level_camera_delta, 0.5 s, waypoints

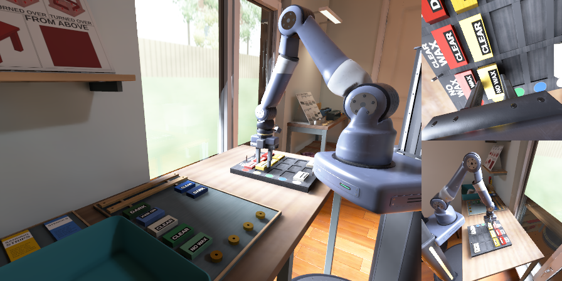R 228 343 946, 0 100 0, 79 0 -61, 39. Base. Camera 395, 0 24 97, 100 1 0

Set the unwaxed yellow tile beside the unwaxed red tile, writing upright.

R499502500500500500491 B500500500
